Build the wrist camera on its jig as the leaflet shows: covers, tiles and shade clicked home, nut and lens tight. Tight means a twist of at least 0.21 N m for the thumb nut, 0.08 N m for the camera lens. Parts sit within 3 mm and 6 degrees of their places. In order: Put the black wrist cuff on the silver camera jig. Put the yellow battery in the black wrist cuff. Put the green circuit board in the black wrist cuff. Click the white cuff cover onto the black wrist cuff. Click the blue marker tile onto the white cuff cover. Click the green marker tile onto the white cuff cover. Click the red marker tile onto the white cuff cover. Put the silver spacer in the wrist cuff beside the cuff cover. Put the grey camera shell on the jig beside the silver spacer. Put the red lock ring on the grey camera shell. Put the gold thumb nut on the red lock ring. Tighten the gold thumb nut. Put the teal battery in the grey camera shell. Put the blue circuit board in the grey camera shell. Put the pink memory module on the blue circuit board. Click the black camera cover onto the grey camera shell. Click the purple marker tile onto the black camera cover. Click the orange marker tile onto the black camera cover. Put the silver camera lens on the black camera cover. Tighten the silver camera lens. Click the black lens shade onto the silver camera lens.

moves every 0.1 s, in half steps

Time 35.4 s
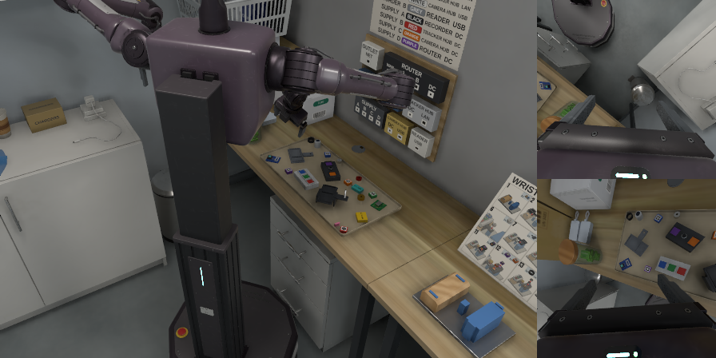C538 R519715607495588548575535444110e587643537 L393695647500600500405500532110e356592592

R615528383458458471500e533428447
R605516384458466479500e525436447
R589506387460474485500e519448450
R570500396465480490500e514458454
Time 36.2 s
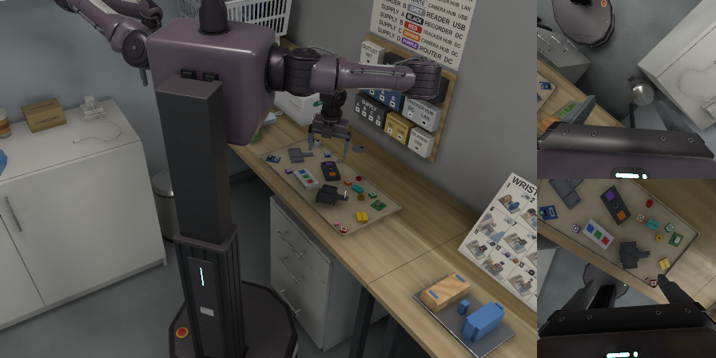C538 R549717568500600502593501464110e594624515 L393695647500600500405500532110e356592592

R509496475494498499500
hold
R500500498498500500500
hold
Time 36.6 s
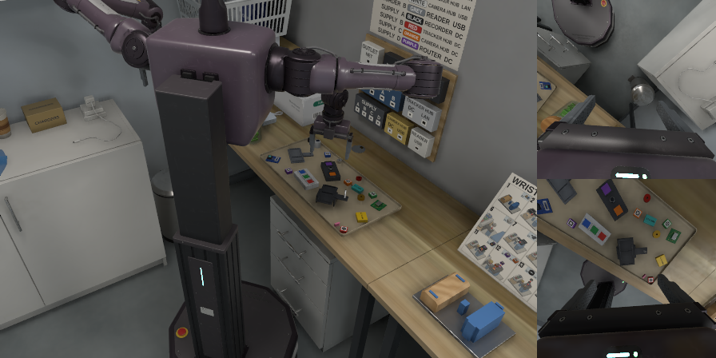C538 R549717566500600500594500465110e594623514 L393695647500600500405500532110e356592592

R500500498
hold
hold
R501498496
R501498494
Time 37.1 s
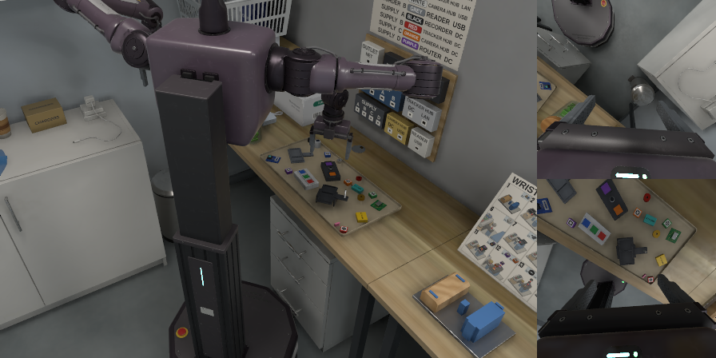C538 R549717566500600500593500465110e595623514 L393695647500600500405500532110e356592592

hold
hold
hold
R500504498 L500504498
R500516498e501516504 L499514496e503514505
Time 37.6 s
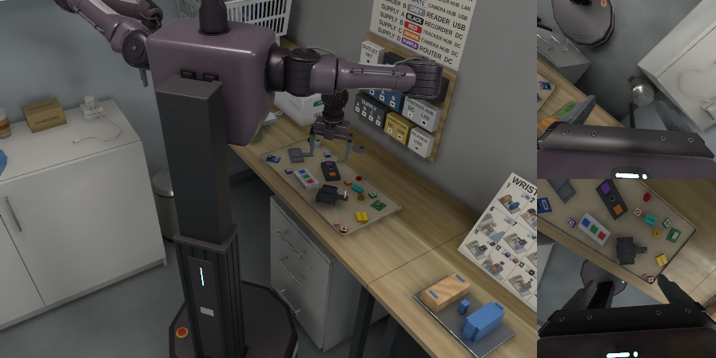C538 R549718565500600500593500465110e594623513 L393696647500600500405500532110e356592592

R500530498e500532502 L499530496e503530503
R500544498e501542504 L500544498e505540505
R500552498e499546506 L500552498e506544507
R502546500e501546504 L500546498e503544505
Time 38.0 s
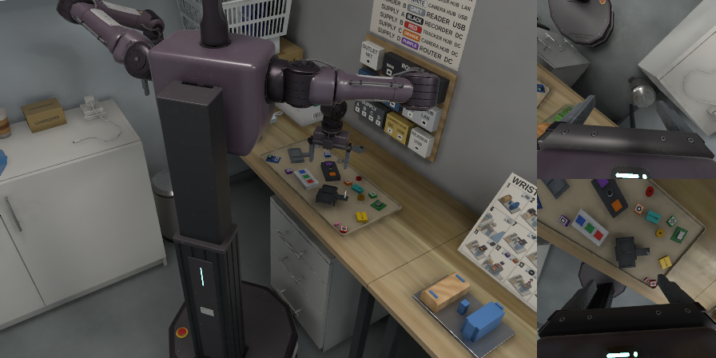C538 R549728565500600500593500464110e594632514 L393706647500600500405500532110e356600592

R502542498e500544502 L500540498e503542503
R499540496e500542502 L499538496e503540503
R500540498e501540504 L501538496e503538503
R500540498e501540504 L502538498e503538505
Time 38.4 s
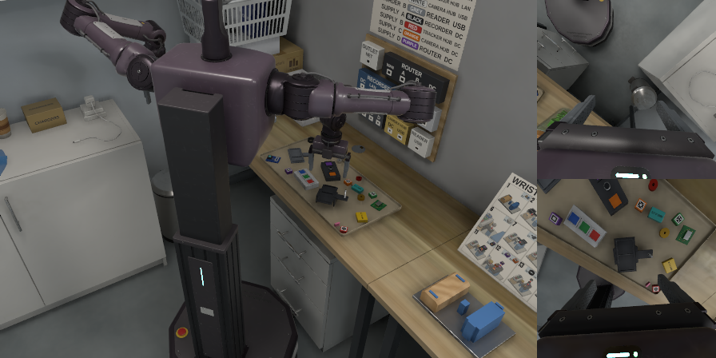C538 R549737565500600500593500465110e594641514 L393715647500600500405500532110e356610592

R500536498e500538502 L500536498e503536503
R500530498e500536502 L500530498e502534502
R500518498e500532500 L500518498e502530498
hold
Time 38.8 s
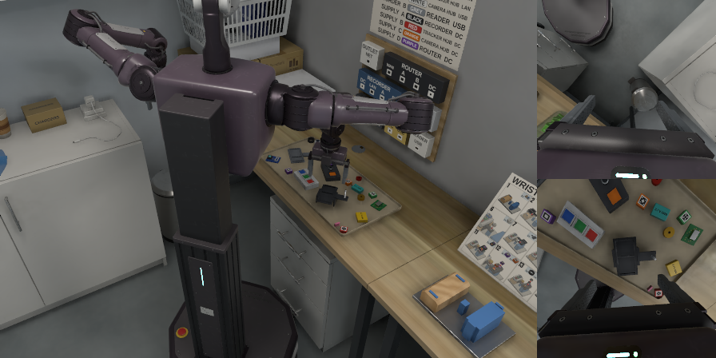C538 R549743565500600500594500465110e594649513 L393721647500600500405500532110e356617592

R502500498
hold
hold
L500500498
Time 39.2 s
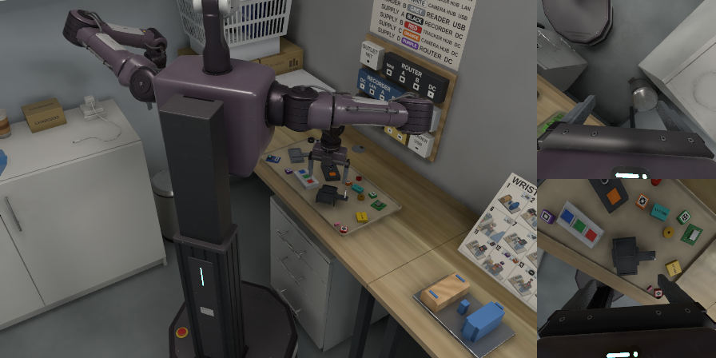C538 R549743565500600500594500465110e595649513 L393721647500600500405500532110e356618592

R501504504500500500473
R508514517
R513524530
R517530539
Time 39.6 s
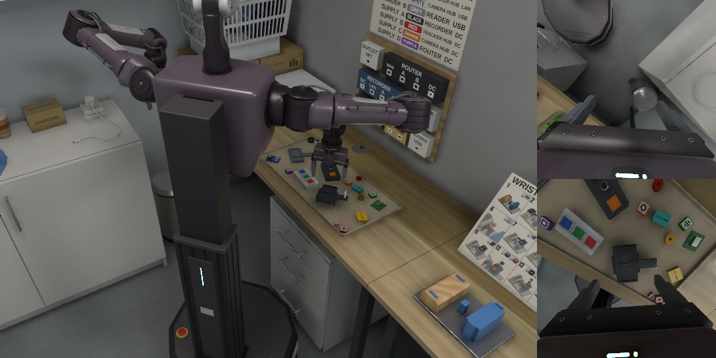C538 R551747570500600499594500465090e594650517 L393721647500600500405500532110e356618592

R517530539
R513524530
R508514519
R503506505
